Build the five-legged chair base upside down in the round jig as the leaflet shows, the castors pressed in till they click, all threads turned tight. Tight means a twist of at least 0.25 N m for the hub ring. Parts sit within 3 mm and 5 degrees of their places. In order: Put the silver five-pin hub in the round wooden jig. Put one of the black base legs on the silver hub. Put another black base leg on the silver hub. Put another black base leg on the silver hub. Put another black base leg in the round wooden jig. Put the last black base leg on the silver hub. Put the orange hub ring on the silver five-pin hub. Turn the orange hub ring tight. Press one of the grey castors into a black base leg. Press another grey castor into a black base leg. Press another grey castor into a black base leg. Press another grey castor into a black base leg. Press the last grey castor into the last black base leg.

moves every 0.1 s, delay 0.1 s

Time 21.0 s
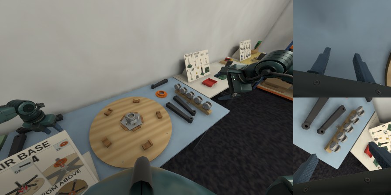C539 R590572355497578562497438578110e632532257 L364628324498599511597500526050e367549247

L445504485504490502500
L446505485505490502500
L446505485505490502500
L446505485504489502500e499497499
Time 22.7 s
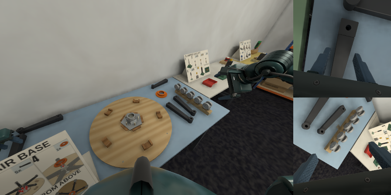C539 R591572355497579562496438578110e632532257 L317639311486597521584500554050e368553248

L500513500
L500507500
hold
hold
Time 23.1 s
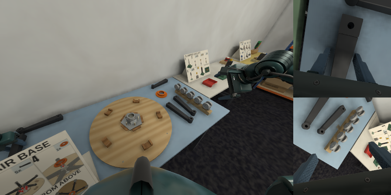C539 R591572355497579562496438578110e632532257 L317643311486597521584500554050e369555250

L500500500500500500460
L500500500500500500460
L500500500500500500460
L500500500500500500466
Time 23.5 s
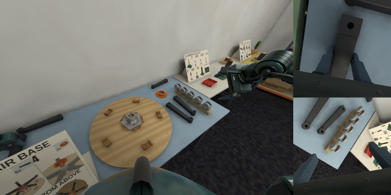C539 R590572355497579562496438578110e632532257 L317643311486597521584500554034e369555250

hold
hold
L505487503500504500500
L511475507500509500500
L518475511500513500500
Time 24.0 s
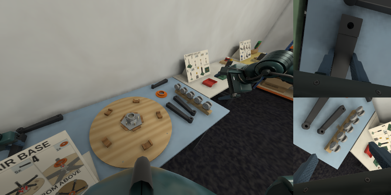C539 R591572355497579562496438578110e632532257 L319640312487597522586501550033e368552247

L524484514500517500500
L526491515500519500500
L527493515500519499500
L527494515500519499500
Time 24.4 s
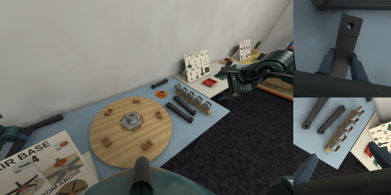C539 R591572355497579562496438578110e632532257 L329633318492597524596501527033e367550245

L527495515500520500500
L526495515500519500500
L526495515500519500500
L527495514500519499500
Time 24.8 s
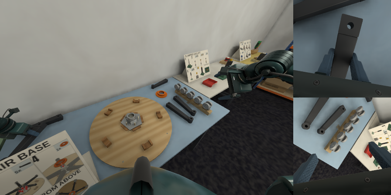C539 R591572355497579562496438578110e632532257 L340631325500597525600501497033e367550247

L526495514500518499500
L525495514500518500500
L522496512500516500500
L517497509499512500500
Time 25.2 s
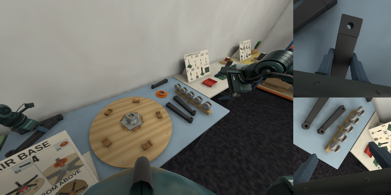C539 R591572355497579562496438578110e632532257 L352629331507597524595501470033e368551250

L511497506500508500500e501498507
L506498503500504500500
hold
hold
